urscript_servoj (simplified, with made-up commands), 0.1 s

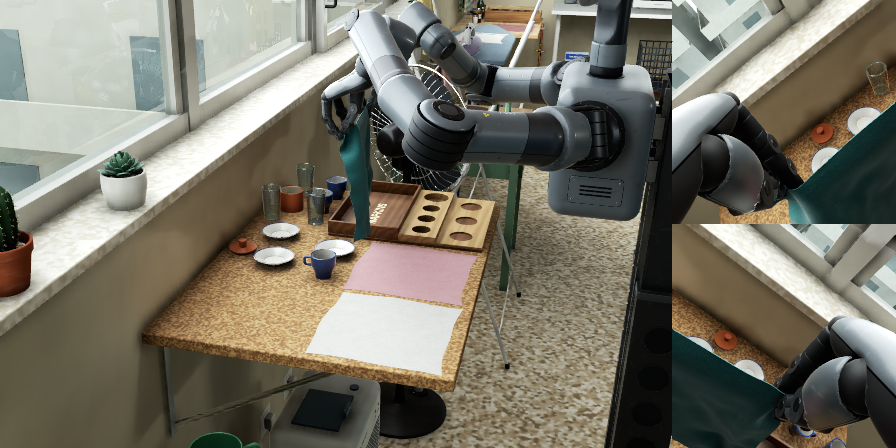R joints 60 51 -35 126 57 -102 68, 541 -83 326, -1 7 -100, 100 5 -1, 0, tips 13 46 123, 24 49 125, 6 55 125, -13 48 121. L joints 79 67 -49 107 -105 83 -125, 541 84 330, 0 -8 -100, -100 6 0, 0, tips 7 -47 121, 23 -40 121, 6 -57 128, -13 -47 121. Torso joints 735. Base. Camera 91 1618 794, 27 -88 -39, -96 -29 0
right: servoj([1.0528, 0.8924, -0.6126, 2.1926, 0.9908, -1.7757, 1.1817])
right: rq_move(255)
right: set_thumb([0.013, 0.046, 0.123])
right: set_index([0.024, 0.049, 0.125])
right: set_middle([0.006, 0.055, 0.125])
right: set_ring([-0.013, 0.048, 0.121])
left: servoj([1.3826, 1.1684, -0.8609, 1.8692, -1.8408, 1.4569, -2.1814])
left: rq_move(255)
left: set_thumb([0.007, -0.047, 0.121])
left: set_index([0.023, -0.040, 0.121])
left: set_middle([0.006, -0.057, 0.128])
left: set_ring([-0.013, -0.047, 0.121])
set_torso([0.735])
set_base([0.000, 0.000, 0.0000])

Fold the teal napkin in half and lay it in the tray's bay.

right: servoj([1.0341, 0.9141, -0.5913, 2.1902, 0.9999, -1.7632, 1.1561])
right: set_thumb([0.022, 0.078, 0.106])
right: set_index([0.022, 0.030, 0.115])
right: set_middle([0.006, 0.041, 0.119])
left: servoj([1.4032, 1.1271, -0.8754, 1.8492, -1.8585, 1.4689, -2.1636])
left: set_thumb([0.021, -0.075, 0.106])
left: set_index([0.022, -0.029, 0.115])
left: set_middle([0.006, -0.039, 0.119])
left: set_ring([-0.012, -0.048, 0.121])
set_base([0.000, 0.000, -0.0002])
